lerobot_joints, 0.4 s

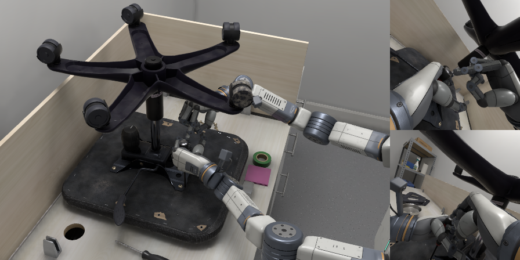R joints 71 28 -32 51 108 -61 -43, 635 -104 254, 24 68 -70, 55 49 67, 0, tips 21 44 80, 18 48 125, 6 44 74, -10 40 66, -22 39 60. L joints 85 3 -108 57 146 32 42, 661 -149 213, 39 -92 3, -92 -39 -6, 28, tips 14 3 124, 22 -40 64, 6 -39 63, -10 -36 95, -22 -41 91. Torso joints 444. Camera 344 779 1033, 23 -74 -63, -95 -32 3
{"right_j1.pos": 70.7, "right_j2.pos": 27.7, "right_j3.pos": -31.6, "right_j4.pos": 51.4, "right_j5.pos": 107.7, "right_j6.pos": -60.8, "right_j7.pos": -43.0, "right_grip.pos": 0, "right_thumb_x.pos": 21.1, "right_thumb_y.pos": 44.0, "right_thumb_z.pos": 80.3, "right_index_x.pos": 17.7, "right_index_y.pos": 47.6, "right_index_z.pos": 124.5, "right_middle_x.pos": 6.2, "right_middle_y.pos": 43.5, "right_middle_z.pos": 74.3, "right_ring_x.pos": -9.9, "right_ring_y.pos": 40.1, "right_ring_z.pos": 66.2, "right_little_x.pos": -22.3, "right_little_y.pos": 38.9, "right_little_z.pos": 59.6, "left_j1.pos": 85.1, "left_j2.pos": 2.6, "left_j3.pos": -108.3, "left_j4.pos": 56.9, "left_j5.pos": 146.2, "left_j6.pos": 32.2, "left_j7.pos": 41.6, "left_grip.pos": 29, "left_thumb_x.pos": 14.0, "left_thumb_y.pos": 3.3, "left_thumb_z.pos": 123.8, "left_index_x.pos": 21.9, "left_index_y.pos": -39.9, "left_index_z.pos": 63.6, "left_middle_x.pos": 5.5, "left_middle_y.pos": -38.6, "left_middle_z.pos": 63.4, "left_ring_x.pos": -10.0, "left_ring_y.pos": -35.6, "left_ring_z.pos": 94.6, "left_little_x.pos": -21.6, "left_little_y.pos": -41.2, "left_little_z.pos": 91.0, "t1.pos": 443.6}

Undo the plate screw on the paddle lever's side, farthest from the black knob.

{"right_j1.pos": 70.8, "right_j2.pos": 27.7, "right_j3.pos": -31.6, "right_j4.pos": 51.5, "right_j5.pos": 107.6, "right_j6.pos": -60.8, "right_j7.pos": -42.8, "right_grip.pos": 0, "right_thumb_x.pos": 21.3, "right_thumb_y.pos": 44.3, "right_thumb_z.pos": 80.5, "right_index_x.pos": 17.3, "right_index_y.pos": 48.2, "right_index_z.pos": 124.3, "right_middle_x.pos": 5.7, "right_middle_y.pos": 43.9, "right_middle_z.pos": 73.9, "right_ring_x.pos": -9.9, "right_ring_y.pos": 40.1, "right_ring_z.pos": 66.1, "right_little_x.pos": -21.8, "right_little_y.pos": 39.0, "right_little_z.pos": 59.8, "left_j1.pos": 84.5, "left_j2.pos": 3.2, "left_j3.pos": -108.7, "left_j4.pos": 49.6, "left_j5.pos": 108.6, "left_j6.pos": 24.6, "left_j7.pos": 77.6, "left_grip.pos": 31, "left_thumb_x.pos": 14.0, "left_thumb_y.pos": 4.0, "left_thumb_z.pos": 123.8, "left_index_x.pos": 22.2, "left_index_y.pos": -42.1, "left_index_z.pos": 61.6, "left_middle_x.pos": 4.9, "left_middle_y.pos": -40.7, "left_middle_z.pos": 60.8, "left_ring_x.pos": -10.0, "left_ring_y.pos": -35.4, "left_ring_z.pos": 93.8, "left_little_x.pos": -20.6, "left_little_y.pos": -41.3, "left_little_z.pos": 90.9, "t1.pos": 442.7}
